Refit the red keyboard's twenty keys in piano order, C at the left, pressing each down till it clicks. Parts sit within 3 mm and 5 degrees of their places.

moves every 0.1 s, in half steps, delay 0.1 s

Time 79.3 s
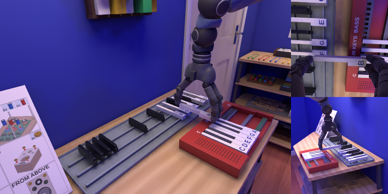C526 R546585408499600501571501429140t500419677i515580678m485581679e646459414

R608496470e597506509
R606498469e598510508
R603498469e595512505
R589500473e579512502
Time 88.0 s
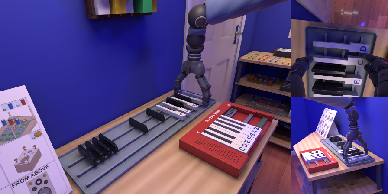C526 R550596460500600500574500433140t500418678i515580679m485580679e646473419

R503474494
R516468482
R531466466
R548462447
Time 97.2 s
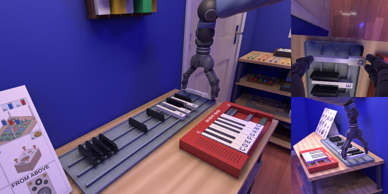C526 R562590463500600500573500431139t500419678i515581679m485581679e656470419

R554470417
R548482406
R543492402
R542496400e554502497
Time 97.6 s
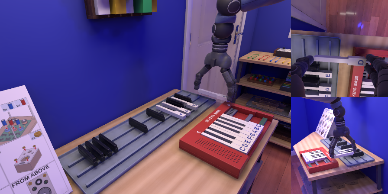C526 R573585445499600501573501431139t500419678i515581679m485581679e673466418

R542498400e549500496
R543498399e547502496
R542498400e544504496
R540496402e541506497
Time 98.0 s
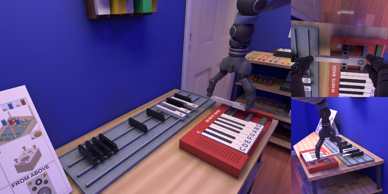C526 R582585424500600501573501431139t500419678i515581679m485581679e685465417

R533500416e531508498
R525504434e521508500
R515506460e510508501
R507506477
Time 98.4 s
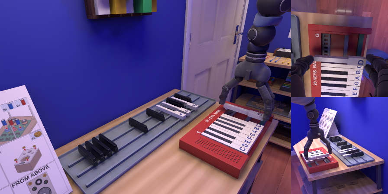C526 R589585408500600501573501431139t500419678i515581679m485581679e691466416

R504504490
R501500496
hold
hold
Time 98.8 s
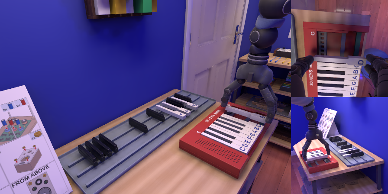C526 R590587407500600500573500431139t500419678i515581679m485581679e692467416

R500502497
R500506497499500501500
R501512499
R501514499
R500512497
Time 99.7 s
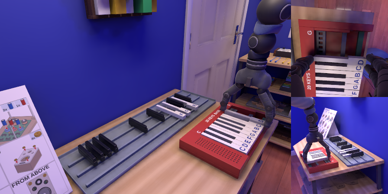C526 R589591407499600499573500431139t500419678i515581679m485581679e691469417

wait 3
Rt500507501i500495501m500494501
Rt500502500i500498500m500498500
Rt500499500i500501500m500501500
R500498497t500498500i500502500m500502500
Rt500497501i500504501m500504501
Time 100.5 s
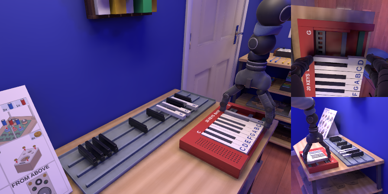C526 R589592407499600499573500431141t500418677i515582679m485582678e691470417

Rt500496501i500504501m500504501
Ri500501500m500502500
Rt500497500i500499500
R500496497m500499500
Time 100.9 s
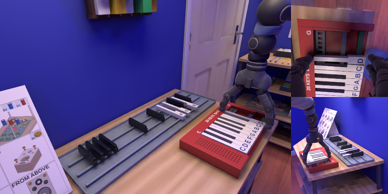C526 R589592407499600500573500431149t500414678i515585679m485586679e692470417

R500482497
R496466502t500499499
R477470528501500499500t500499500i500501500e481480497
R456484555t500499499i500502499m500501499
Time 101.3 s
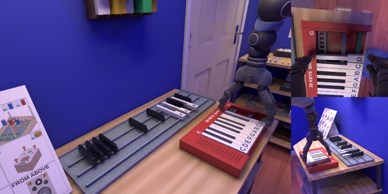C526 R589588408499600500573500431150t500413678i515585679m485586679e692469417

R445496569
R447504568500502500500t500499499i500502499m500502499
R466512547
R483518522
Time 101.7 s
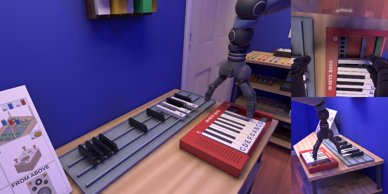C526 R578588422500600499572499431153t500411677i515587678m485587678e682467418

R495516506504500501500e493508505
R499512499506500503500e503506503
R499510499504500504500e509508502
R500510497504500504500
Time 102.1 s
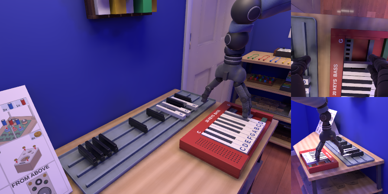C526 R577591424499600501572501431153t500411677i515587678m485589677e679468418

R500510497504500504500m500498501
hold
Rm500496502
hold
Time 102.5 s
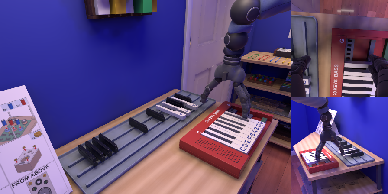C526 R576592425499600500572500431153t500411676i515587678m485590677e679468418

R503504494t500497500i500503500m500498503
R503488494503500503500
R499472499501500499500m500499502
R479472508
R458480519501502501500m500501499
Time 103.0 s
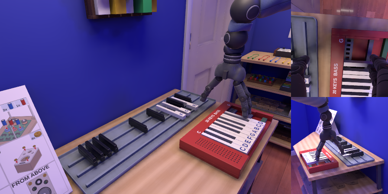C526 R576590425500600499572499431153t500408676i515590678m485589679e678467418

R439490531
R423494541m500502499e422496500
R417498544
R419498545
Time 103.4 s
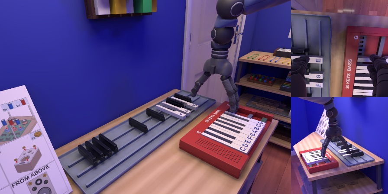C526 R564587431500600499572499430153t500408676i515590678m485590679e666466418

R425506548501502501500
R430516550
R439520547e425522497
R454520539e439518496
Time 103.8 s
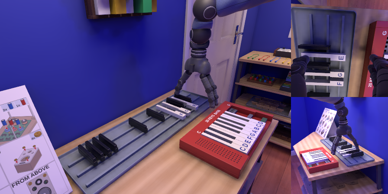C526 R548589442500600499571499430153t500408676i515590678m485591678e649468418

R469514528
R481508515
R492500506
hold
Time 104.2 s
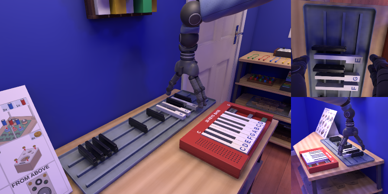C526 R540593449500600499571499430153t500408676i515590678m485591678e639470417

R500498497
hold
R500500497t500505500i500496500m500495500
R500508497t500513500i500488500m500488500
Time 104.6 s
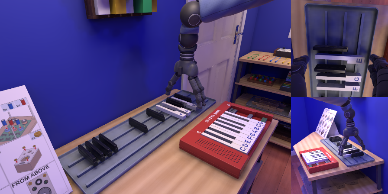C526 R540593449500600500571500430153t500408676i515590678m485591678e639470417

R501516496t500512500
R501514496501502499500t500502501i500501500m500501500
Rt500501502i500500501m500500501
R501500499500500500500t500503502
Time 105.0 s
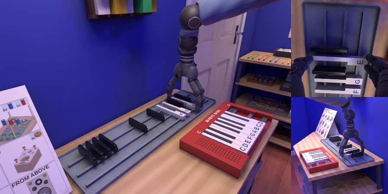C526 R540596449500600500571500429142t500418676i515581678m485582678e639472417

Rt500505501i500495501m500495501
R500494497t500505501i500496501
R500492497t500506501i500495501m500495501
R500482497t500507501i500495501m500495501
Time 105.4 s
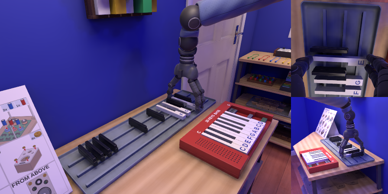C526 R540597449500600500571500429141t500418678i515581679m485582679e639472417

R501474496t500508501i500494501m500494501
R515468484t500509502i500493502m500493502
R532468467t500510502m500492502
R551464452i500492501
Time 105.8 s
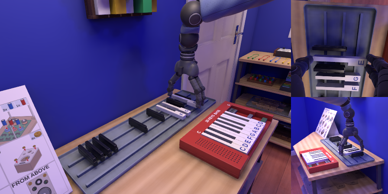C526 R541592448500600500571500429140t500419677i515581679m485581679e641470417

R565462440e571478502
R576470437e579480502
R581482441
R583492443
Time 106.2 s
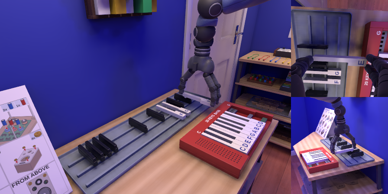C526 R554586437499600501571501429140t500419677i515581678m485581679e657465417

R586496443
R585496442e584504500
R585496442e579504496
R585496442e580508494
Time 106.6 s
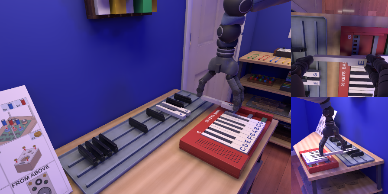C526 R572585425499600501571501429140t500419677i515581678m485581679e676465418

R585498445e583516494
R570500455e569518495
R555506463e552516496
R533506476
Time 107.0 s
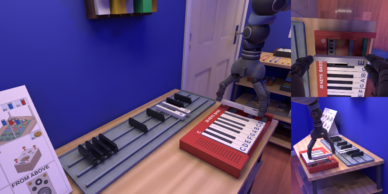C526 R589585414499600501571501430140t500419677i515581678m485581679e693467416

R515506486
hold
R503500497
hold
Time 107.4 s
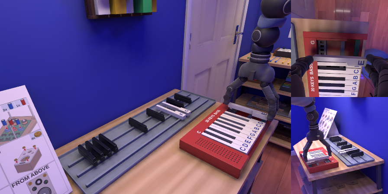C526 R594587411500600500571500429140t500419677i515581678m485581679e697468416

hold
R500500500496498504500
R500504503493498507500
R502510504495498506500
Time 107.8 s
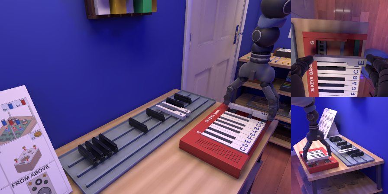C526 R594587412499600499571500430140t500419677i515581678m485581679e698469416

R500514500497500503500
R497514497
R497510497
R498508496
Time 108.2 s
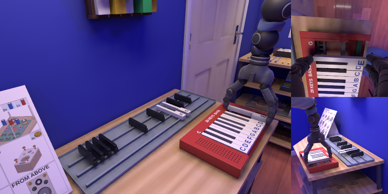C526 R594590412496600496572500430140t500419677i515581678m485581679e701472416

R500508497
hold
hold
Rt500507502i500493502m500494501
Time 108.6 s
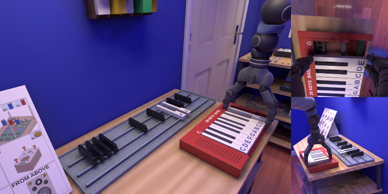C526 R594592412496600496572501430140t500419677i515581678m485582679e701473416

Rt500502501i500498501m500498501
Rt500499500i500501500m500501500
Rt500498500i500502500m500502500
Rt500497500i500503500m500503500
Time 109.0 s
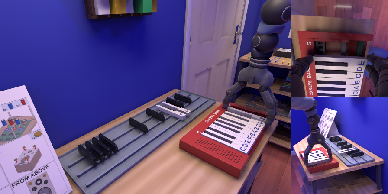C526 R594592412496600496572501430142t500418677i515583678m485583679e701473416

Rt500496500i500504500m500504500
Rt500494499i500504500m500504500
Rt500494499i500502500m500501500
Rt500494499
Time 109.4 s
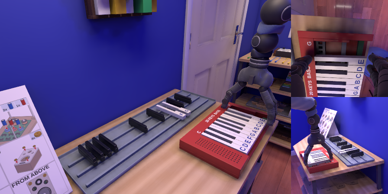C526 R594592412496600496572500430152t500413677i515588678m485588678e700473416

hold
R500494497
R500480497
R496466502t500501500e500484494
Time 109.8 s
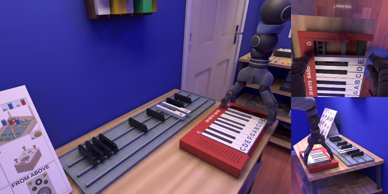C526 R594592412496600496572500430153t500408676i515588678m485587679e700473416

R479468527504498496500t500502500
R457484553508496491500t500502500
R445498567507498493500
R448504566t500501500e438496509
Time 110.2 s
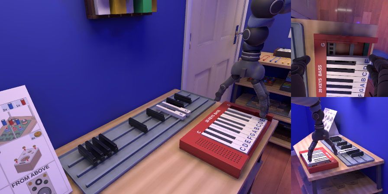C526 R588587420500600499573499431153t500410676i515588678m485587679e693468416

R467512548e462502506
R484518523
R495518506503500503500
R497512500504500504500
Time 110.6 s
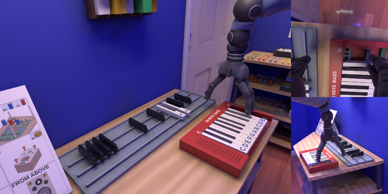C526 R582591429500600499572499431153t500411676i515588678m485587679e684468418

R499508499506500505500
R500510497m500499500
hold
Rm500497501
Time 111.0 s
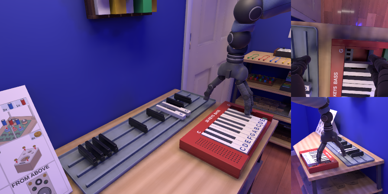C526 R581592430499600500573501431153t500411676i515588678m485590677e684469418

hold
Rm500496502
R501504496t500497500i500503500m500498502
R501488496503500503500m500499502
R497472494501500499500m500499502
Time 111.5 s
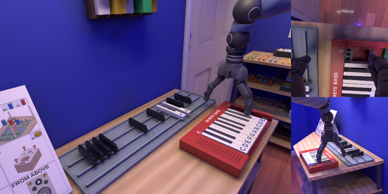C526 R581592430500600500573500431153t500410676i515589678m485590677e683469418

R475470491m500500501
R445478486m500501500
R418490480501498501500e425490502
R401494478m500501499e405490501
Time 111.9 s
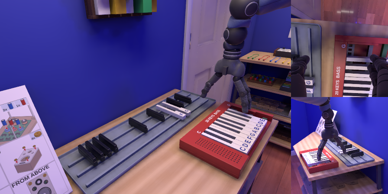C526 R576587428500600500573500431153t500408676i515591678m485590679e678467418

R395496476e397496498
R393496476e396502495
R394496477e398502491
R394498480501498501500
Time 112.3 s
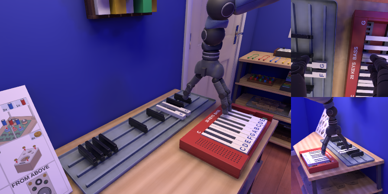C526 R554587424501600500573499432153t500408676i515591678m485590678e656464417

R393504493
R400514509
R421522528
R442524537
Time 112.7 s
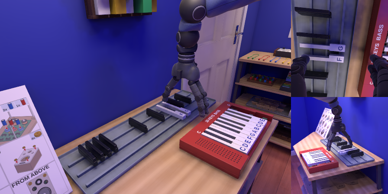C526 R531589423501600500574499432153t500408676i515591678m485590678e634466414

R463518532e460520494
R478510521
R490500508501498501500
R499498501
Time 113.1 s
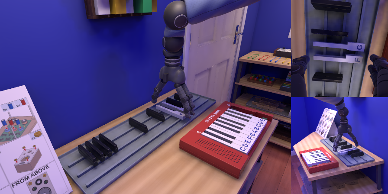C526 R522593430501600500574499433153t500408676i515591678m485590678e624470412

hold
hold
hold
hold
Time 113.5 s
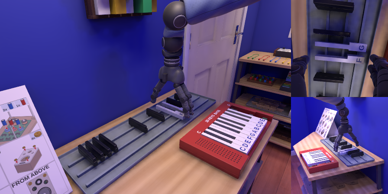C526 R522593430500600500574500433153t500408676i515591678m485590678e624470412

R500508497t500509500i500491500m500491500
R500518497t500513500i500487500m500488500
R500514497t500510500i500491500m500492500
Rt500502501i500499501m500499501
Rt500504502i500496502m500497502
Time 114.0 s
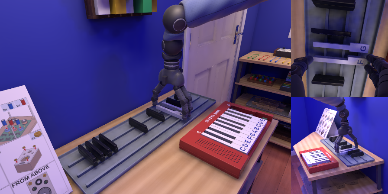C526 R522596430500600500574500433141t500418676i515581678m485581678e623472413

Rt500509503i500493503m500493503
Rm500493502
R501496499t500509502i500492502m500493501
R501488499t500509502
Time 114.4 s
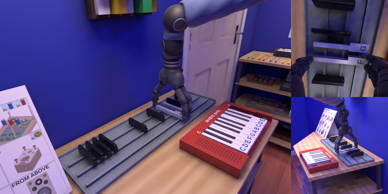C526 R522596430500600500574500433139t500419678i515581679m485580679e624472413

R503476494i500493501
R515468481t500510502i500493501
R532466467
R554462455e557476508
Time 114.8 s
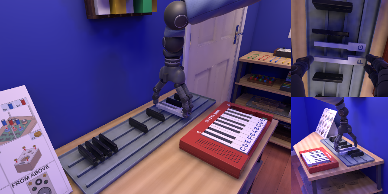C526 R523593429500600500574500433139t500419678i515580679m485579679e626469413

R574462451e571474511
R589470462e584482514
R596484474e591494515
R603494485i500492502m500492502e594502515
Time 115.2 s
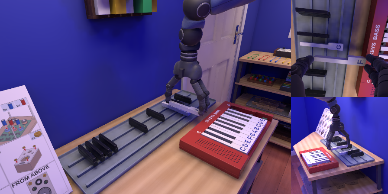C526 R537585420499600501574501433138t500419678i515580679m485580679e642464415

R604496489e597504512
R603496491499498499500e598508511
R604496489e599508506
R603496491e598508502
